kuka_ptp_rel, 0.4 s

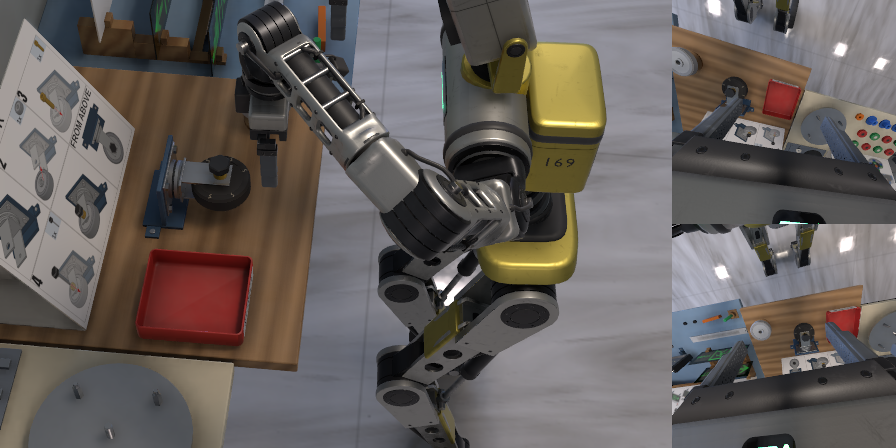R joints 154 21 -101 92 -30 102 -109, 277 -51 435, -1 0 -100, 0 100 0, 110. L joints 155 38 -119 94 139 -103 49, 358 191 403, 0 0 -100, 0 100 0, 110. Torso joints 411. Base. Camera 269 1148 1576, 0 -58 -82, -100 -4 3

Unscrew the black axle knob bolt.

R: PTP_REL {A1 -0.48, A2 -0.19, A3 -0.25, A4 -0.48, A5 -0.30, A6 0.05, A7 -0.42}
L: PTP_REL {A1 -0.60, A2 -0.33, A3 -0.14, A4 -0.57, A5 -0.21, A6 0.14, A7 -0.37}
SET_base({forward 9.4, left 0.8, turn_left 0.67})
